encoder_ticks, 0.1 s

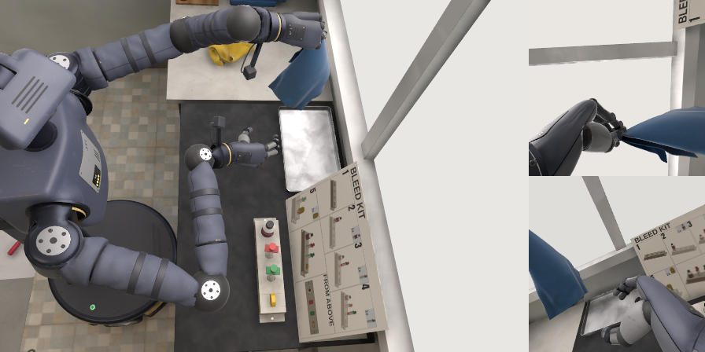R joints 78 25 -79 118 19 -78 145, 564 60 1038, 44 75 -49, 86 -51 0, 59, tips 15 10 125, 24 84 125, 6 84 125, -10 40 66, -22 39 59. L joints 95 18 -48 82 22 -93 -15, 689 176 1289, 56 62 -55, -81 55 -21, 0, tips 15 -48 122, 25 -52 126, 5 -36 119, -10 -43 56, -22 -42 51. Torso joints 627. Base. Camera 368 -518 1995, 17 42 -89, 98 -16 11
2938,2331,1147,3391,2268,1155,3698,59,15,10,125,24,84,125,6,84,125,-10,40,66,-22,39,59,3134,2255,1504,2977,2300,995,1882,0,15,-48,122,25,-52,126,5,-36,119,-10,-43,56,-22,-42,51,627,0,0,2048

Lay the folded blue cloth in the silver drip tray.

2939,2318,1149,3388,2258,1132,3710,59,15,9,125,24,84,125,6,84,125,-10,40,66,-21,39,59,3133,2234,1492,2966,2239,971,1957,0,17,-59,117,21,-39,121,5,-39,121,-10,-42,56,-21,-41,51,627,0,0,2048
